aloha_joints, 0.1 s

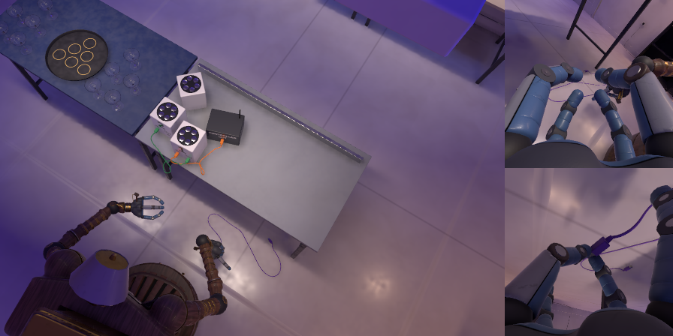R joints 63 26 -110 80 10 -88 71, 489 -257 188, -3 -37 -93, 89 -44 14, 2, tips 0 -8 178, 116 0 177, -1 14 179, -116 0 177. L joints 92 41 -119 86 136 -46 55, 590 171 447, 42 -89 -15, -16 -24 96, 34, tips 0 27 179, 27 0 179, 0 -27 179, -26 0 178. Torso joints 47. Base. Camera 158 -482 2877, 35 9 -93, 37 -93 5
[1.598, 0.709, -2.072, 1.505, 2.378, -0.806, 0.951, 0.17, 0.000, 0.027, 0.179, 0.027, 0.000, 0.179, 0.000, -0.027, 0.179, -0.026, 0.000, 0.178, 1.105, 0.451, -1.923, 1.388, 0.182, -1.533, 1.243, 0.01, 0.000, -0.008, 0.178, 0.116, 0.000, 0.177, -0.001, 0.014, 0.179, -0.116, 0.000, 0.177, 0.047, 0.000, 0.000, 0.000]

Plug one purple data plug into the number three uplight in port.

[1.597, 0.710, -2.073, 1.507, 2.377, -0.804, 0.953, 0.18, 0.000, 0.027, 0.179, 0.027, 0.000, 0.179, 0.000, -0.027, 0.179, -0.027, 0.000, 0.179, 1.021, 0.488, -1.968, 1.463, 0.116, -1.583, 1.198, 0.00, 0.000, 0.005, 0.170, 0.116, 0.000, 0.177, 0.000, -0.009, 0.165, -0.116, 0.000, 0.177, 0.047, 0.000, 0.000, 0.000]
